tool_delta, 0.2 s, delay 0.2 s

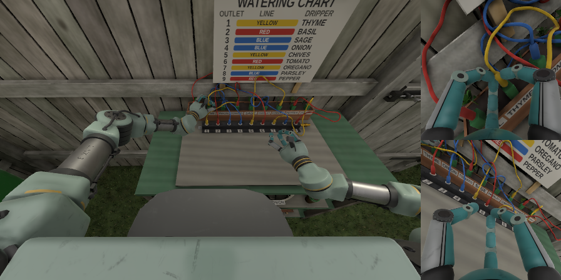R 298 469 383, -10 22 97, 99 0 10, 17, tips 0 -34 147, 8 4 147, -6 4 146. L -20 491 651, 40 8 91, 91 6 -40, 9, tips 0 26 132, 5 3 133, -4 3 133. Base. Head 0 53. Camera 632, 0 80 60, 100 0 0

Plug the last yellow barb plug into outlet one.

R500500501500500500499t500499500i499500500m501500500 L483501501500499500518t500485491i472510469m527510470 B500500500 E500500
